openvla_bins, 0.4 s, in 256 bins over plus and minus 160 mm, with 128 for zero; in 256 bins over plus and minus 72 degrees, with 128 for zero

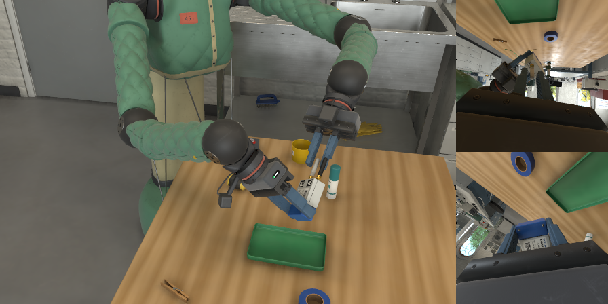R 144 119 908, 72 67 20, -37 13 92, 54. L 188 21 957, -38 88 -29, 84 21 -50, 20. Camera 747, 0 -84 -54

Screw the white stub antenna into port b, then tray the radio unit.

128 128 128 128 128 128 103 129 128 128 160 56 152 46
